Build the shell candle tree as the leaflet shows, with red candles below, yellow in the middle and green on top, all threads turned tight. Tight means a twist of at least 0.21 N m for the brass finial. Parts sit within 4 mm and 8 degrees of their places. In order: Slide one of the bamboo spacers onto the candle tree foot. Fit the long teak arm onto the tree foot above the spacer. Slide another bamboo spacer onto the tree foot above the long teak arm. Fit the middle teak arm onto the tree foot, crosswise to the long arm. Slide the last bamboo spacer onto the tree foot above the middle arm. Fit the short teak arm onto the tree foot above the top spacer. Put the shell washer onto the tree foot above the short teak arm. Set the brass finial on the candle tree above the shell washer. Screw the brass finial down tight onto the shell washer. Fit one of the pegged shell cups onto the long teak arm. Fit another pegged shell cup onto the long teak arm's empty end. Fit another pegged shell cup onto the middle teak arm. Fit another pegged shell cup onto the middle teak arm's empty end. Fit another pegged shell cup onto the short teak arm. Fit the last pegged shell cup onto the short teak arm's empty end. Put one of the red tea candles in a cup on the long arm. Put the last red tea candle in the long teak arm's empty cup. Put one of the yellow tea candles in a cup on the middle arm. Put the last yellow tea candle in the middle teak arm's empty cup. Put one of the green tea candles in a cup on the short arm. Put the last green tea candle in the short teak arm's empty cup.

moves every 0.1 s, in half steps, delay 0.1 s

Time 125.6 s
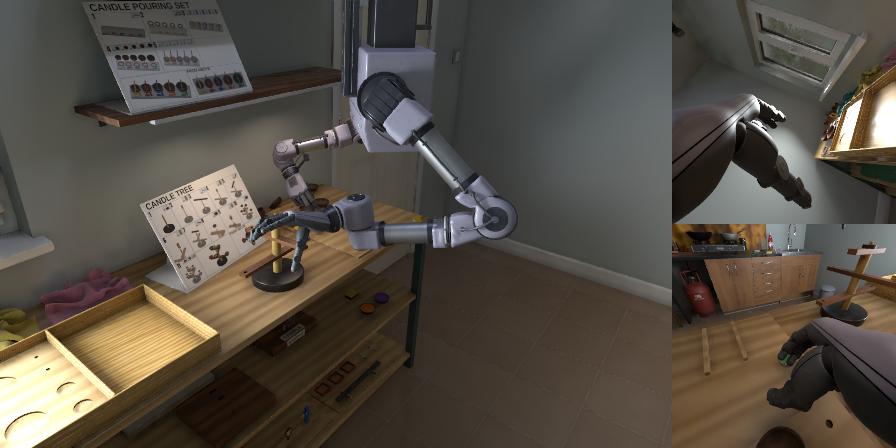C526 R482687679554584506510500401044t515517624i523576626m505576625r489540566l473537560e524620704 L466633489447561441578563495096t515512623i526395624m505394625r484394622l460398603e590613497

R592504511502480490500
R582506536502480490500
R570508556502480490500
R556512573502480490500
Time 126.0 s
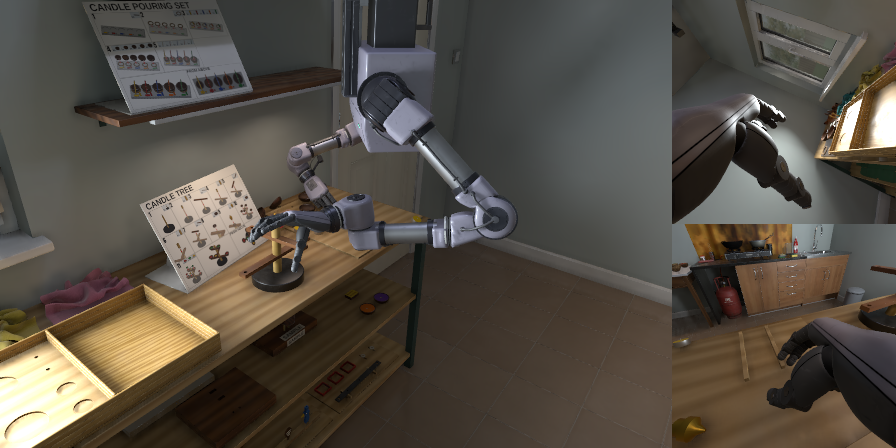C526 R501688683558580515525500403044t515517624i523576626m505576625r489540566l473537560e534615707 L467633489447561441578562495096t515512623i526395624m505394625r484394622l460398603e590613497

R546516581504480491500
R535518577504482491500
R526522569504484493500
R519522547503490496500
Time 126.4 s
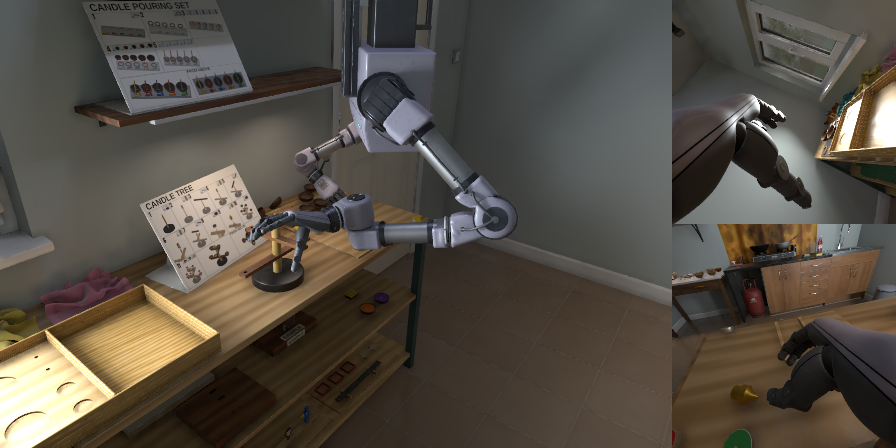C526 R511692700561575525538500408044t515517624i523576626m505576625r489540566l473537560e536613708 L466633489447561441578562495096t515512623i526395624m505394625r484394622l460398603e590613497

R513518525502494498500
R508510512
hold
R500500500500500500500
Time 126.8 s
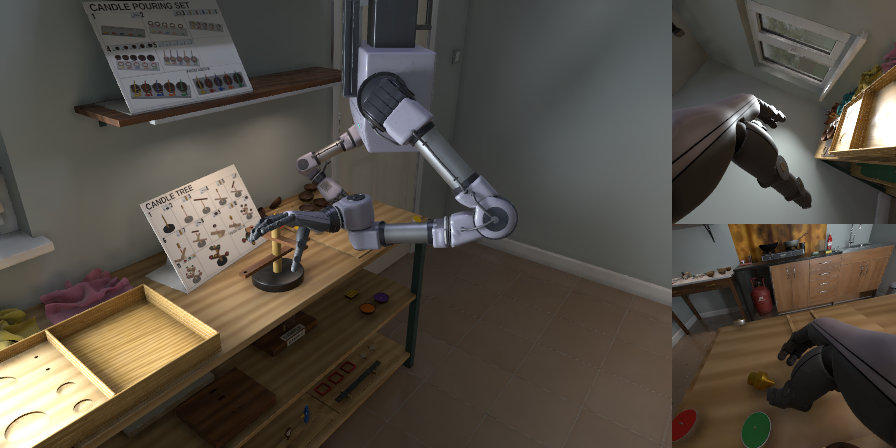C526 R514695706561574528542500409044t515517624i523576626m505576625r489540566l473537560e536615706 L467633489447561441578562495096t515512623i526395624m505394625r484394622l460398603e590613497

hold
R502502500
R513508507
R526516512
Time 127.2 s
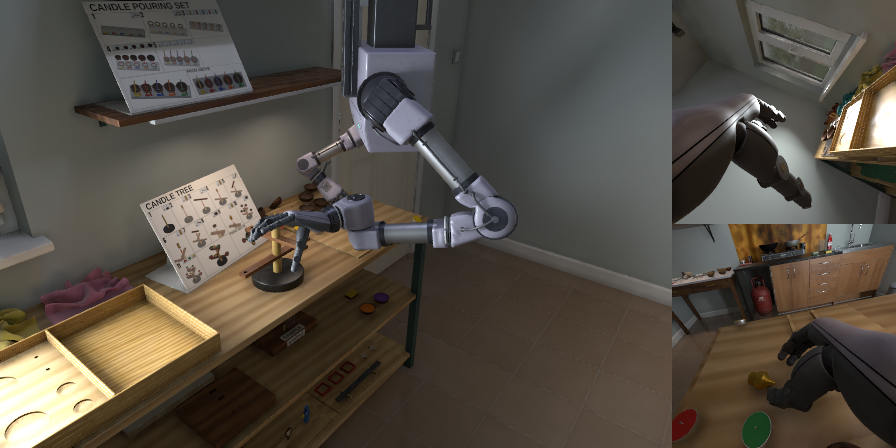C526 R514695706561574528542500409044t515517624i523576626m505576625r489540566l473537560e536615706 L466633489447561441578563495096t515512623i526395624m505394625r484394622l460398603e590613497

R536526516500498500500
R537532516
R530530512
R521522508
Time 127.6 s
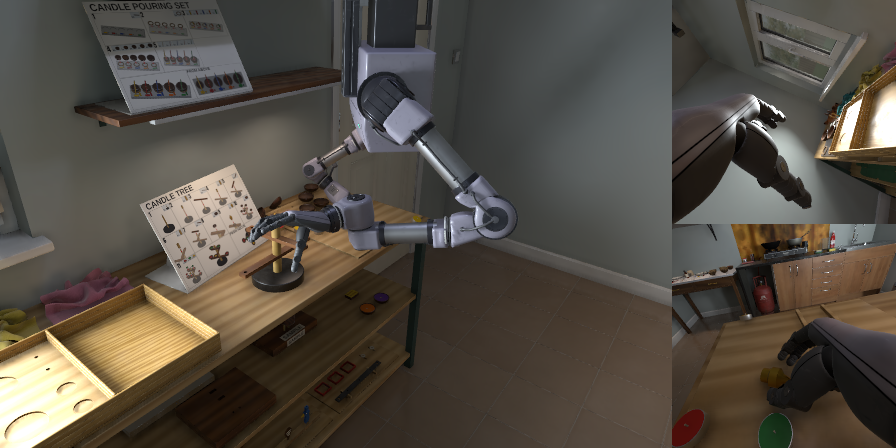C526 R521701709561574528542500409044t515517624i523576626m505576625r489540566l473537560e539616705 L466633489447561441578562495096t515512623i526395624m505394625r484394622l460398603e590613497

R509512504
hold
hold
Rt500504500i500496500m500497500
Rt500505500i499494500m500496500
